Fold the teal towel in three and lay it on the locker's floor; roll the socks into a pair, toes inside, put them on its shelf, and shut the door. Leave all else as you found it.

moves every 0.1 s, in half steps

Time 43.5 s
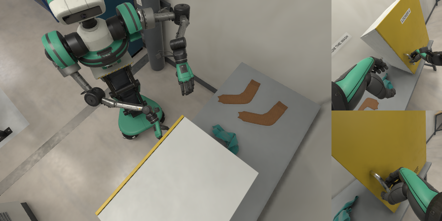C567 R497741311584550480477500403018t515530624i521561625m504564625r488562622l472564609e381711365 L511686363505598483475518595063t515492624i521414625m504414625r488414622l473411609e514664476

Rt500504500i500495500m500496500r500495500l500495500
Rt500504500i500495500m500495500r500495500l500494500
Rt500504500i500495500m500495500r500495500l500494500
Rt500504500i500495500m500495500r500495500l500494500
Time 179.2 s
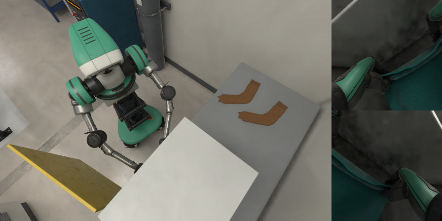C567 R488761228565540435529408472003t517535625i522554627m507553626r487548622l473549609e380742308 L519761264562540433472592529002t516465624i522447626m503449626r487453622l472451609e490738384

R477554518515500517500 L479554518517500517500
R474552522513500515500 L476554522515500515500
R474554524513500513500 L472552524515500513500e507512515
R474552524513500513500 L472552524513500513500e507510515
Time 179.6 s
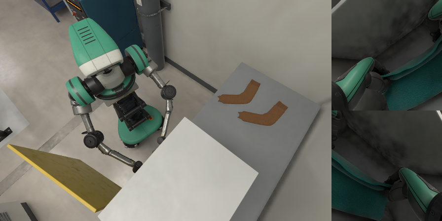C567 R483773233560553440538416462003t517535625i522554627m507553626r487548622l473549609e372747308 L514773268557553438463584539002t516465624i522447626m503449626r487453622l472451609e491741388

R474548522513500513500 L474548524513500511500
R474544522513500511500 L474544522513500511500
R474538522511500509500 L474536522511500511500
R476534520509500509500 L478534520509500509500
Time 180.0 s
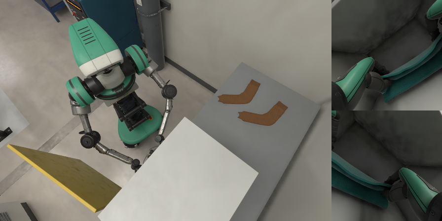C567 R478781237555562444544421456003t517535625i522553627m507553626r487548622l473549609e365750308 L509781272554562443458579545002t516465625i522448626m503449626r487453622l472451609e492744391

R483526515507500507500 L483526515507500507500
R489518509506500505500 L489518509506500505500
L494508504
R498502502 L498502502
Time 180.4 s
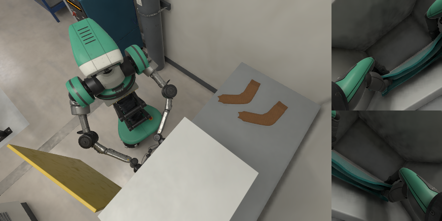C567 R475786240553567447547426453003t517534625i522553626m507553626r487548622l473549609e363750308 L506786275551567446454574549002t516465625i522448626m503449626r487453622l472451609e492745392

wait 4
R500500498
R498500498
hold
hold
hold
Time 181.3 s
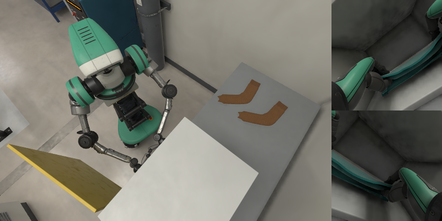C567 R475787240553567447547426453003t517534625i522553626m507553626r487548622l473549609e362750308 L506787275551567446454574549002t516465625i522448626m503449626r487453622l472451609e493745392

R500502500502500502500t504543477i496474487m498486493r500500499l500501500 L498502500502500502500t505457477i496527487m502513493r500499500l500499500
R498502500504500506500t502530488i498484493m498491495r500503499l500504500 L498502500504500504500t502470488i498516493m502507496r500497500l500496500
R498502498507500509500t499507498i499502499m498504499r500511500l499509500 L498504502509500509500t499493498i499498499m500495499r500492500l500491500
R498504500511500511500t498504499m498502499r500507500l501505500 L498504502511500511500t498495499m498497499l499494500
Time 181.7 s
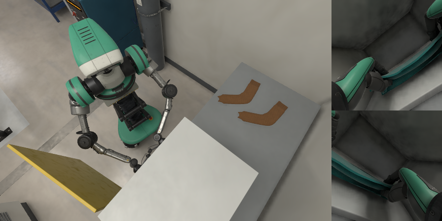C567 R474787240550570449550429451006t517534625i524555627m506555626r487552622l472553609e362749307 L506787275549570448452571551005t516466625i519446627m505447626r487449621l472447609e493745392

R496506502513500513500t497499499i497508499m498507499r501509500l500508500 L496506502513500513500t499500499i503493498m499492499r501491500l500492500
R496506502515500515500t498501499i498502498m498502499r500502500l500504500 L496506502515500515500t499497499i502498498m499497499r500496500l500496500e506486498
R496504500517500517500t499496499i498506498m499507499r500507500l499508500 L496506502517500517500t499503499i501493498m499492499r500493500l500493500
R496504500518500519500t499498499i498503498m499504499r500503500l500504500 L496504502517500517500r500496500l500495500
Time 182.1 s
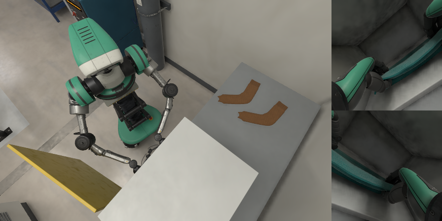C567 R474789240543579457556439444013t515533624i520561625m503561625r487560622l472561609e363742304 L505789276541580455446561558011t515466624i522439625m504439625r487441621l472439609e494743392

R494506502520500520500t499491500i499509499m500508500r500508500l500508500 L496506502520500518500t499509499i500490498m500489499r500491500l500491500
R496504504520500520500t500495500i501505500m501503500r500505500l500505500 L496504502522500518500t500506500i499497500r500495500l500495500
R496502504522500520500t501492500i501507501m501507500r500509500l500509500 L496504504522500520500t500508501i499495502m500489500r500492500l500492500
R496504504522500520500t501496500i501502501m501503500r500505500l500505500 L496504504522500520500t500506501i499497502m500491500r500494500l500494500
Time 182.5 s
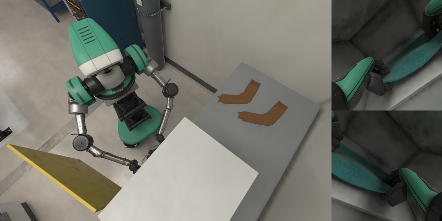C567 R472791241530591470564458436031t515524624i520570625m504570625r487570622l472571609e365733300 L503791277528591469438542566032t515475624i521430625m504426624r487431622l472429609e495740391

R494502504522500520500t501492500i501507501m500508500r500508500l500509500 L496504504522500520500t500510501i500491501m500487500r500489500l501489500
R494502504520500520500t500496501i501503501m500503501r500503500l500504500 L494504504522500518500t500507500i500496500m500494500r500496500l500496500
R494502504520500520500t500491501i500508501m500507501r500507500l500508500e526458494 L492504505520500518500t500513500i500491500m500492500r500494500l500493500
R494502504517500517500t500487500i500511500m500510500r500509500l500507500 L492504505517500517500t500517499i500489499m501491500r500492500l500494500e499486488
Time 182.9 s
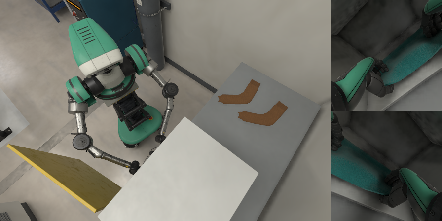C567 R471792243518597481569474432041t515519624i521576626m504575626r487575622l472578610e370724298 L502791279517597481434526571046t515480624i521423626m504417624r487423622l472422610e494738389

R493498507513502513500t500486500i500511500m500511500l500506500 L493500507511500511500t501516499i500489499r500491500e503486492
R491490507t500494500i500503500m500503500r500500499l500500499 L493492509506500505500t501512500m501496501l500497500
R487476511498500498500t500499500i500503499m500503500r500501500l500502500 L489476511498500498500t500503500i500498500m500501501
R481460516491500491500t500504500i500501500m500499500r501500500l500501500 L481460516491500491500t500497501i500503501m500501501r500502500
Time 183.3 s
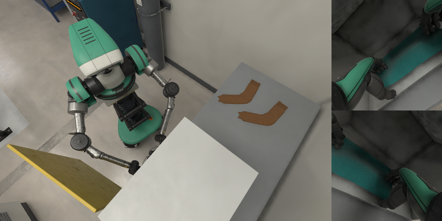C567 R468790244513598486569481431061t515509624i521585626m504584625r487581621l472583609e369721297 L500790280513598486433519572070t515496624i521412625m505410625r487414622l472416610e496736389

R470450528487500487500t500505500i500499500r500498500l500498500 L468450527487500487500t500493501i500506501m499504501r500503500l500501500
R457444542487500485500t501515499i500492500m500495499 L455444538485500487500t500493500i500506500m500505500r500504500
R442440553487500487500t500502500i500495500m500496500r500499500l500500499 L442440551485500487500t500495500i500504500m500505500
R433438560489498489500t500502500i500499500m500498500r500498500l500499500e398484504 L435438559487500489500m500505500e522492526
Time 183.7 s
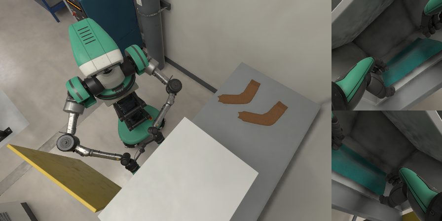C567 R459777253523594475566466433048t515517624i521580625m504580625r488580621l473582609e352719296 L490777289523594475436534569056t515488624i521419625m504415625r487418622l472417610e501736395

R433440562491498489500t499494500i500501500r500502500l500502500e402480510 L435438563491502489500m499500500r500501500
R439442559493498491500t500496500m500501500l500502500 L447436564493504491500t500493500i500504500m500501500
R458444554496496496500r500503500 L473438568496514494500t499500500i500499500m500502500
R477446544500494502500t500498500i500501500m500501500r500502500l500502500 L508436570500522498500t500502500r500499500
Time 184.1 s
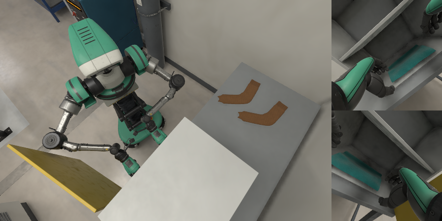C567 R449766263529591471565459436053t515513624i521581625m504581625r487581621l473583609e335715298 L481766300526591469441541570050t515484624i521421625m504417625r487419622l472417610e506733402

R497448538504492506500 L538436573504530502500
R507450534506492505500t500498500m500501500r500501500 L556432574506536504500t500502500l500499500e552442622
R510450529507492507500 L562432573508538501500e543434635
R510450527507492507500i500501500m500502500r500501500l500501500 L562432573508540501500m500499500r500499500
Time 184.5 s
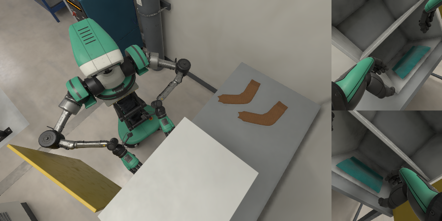C567 R449756270526593475570464438056t515511624i521582625m504582625r487583621l472585609e333711298 L491753315519593467459538583054t515488624i521418625m504419625r487418622l472416610e516723425

R510450529507492507500m500501500 L560430573508540503500
R510452529507492507500t500499500i500502500m500501500r500502500l500501500 L562432575506538504500t500501500i500499500l500499500
R510450529505490508500m500501500r500501500 L564430573506538504500
R510450529505490508500t500499500r500501500l500501500e512472497 L564430573506538504500t500501500m500499500r500499500
